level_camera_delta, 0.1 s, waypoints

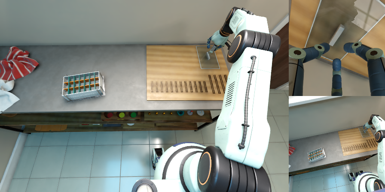R 448 653 660, 0 99 17, -100 0 0, 31, tips 0 -24 146, 20 12 147, -20 12 147. Base. Camera 739, 0 90 43, 100 0 0

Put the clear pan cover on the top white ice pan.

R504523501500500501499t500500500i500500500m500500500 B500499500
